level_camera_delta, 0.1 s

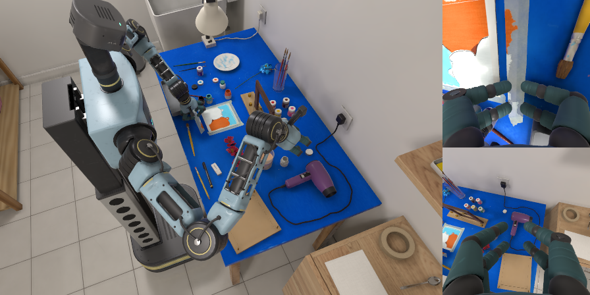R 191 744 527, 52 77 37, 57 1 -82, 24, tips 19 -20 131, 19 20 131, -19 20 131, -19 -20 131. L -184 1180 998, 25 96 10, -90 26 -34, 11, tips 19 13 109, 19 -14 108, -19 -14 108, -19 13 109. Base. Camera 1185, -4 83 56, 100 5 0

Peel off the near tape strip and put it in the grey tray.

R500500500500500500499t500500500i500500500m500499500r500500500 L499491500493500517489t500499499i500502498m500503498r500498498 B500500500
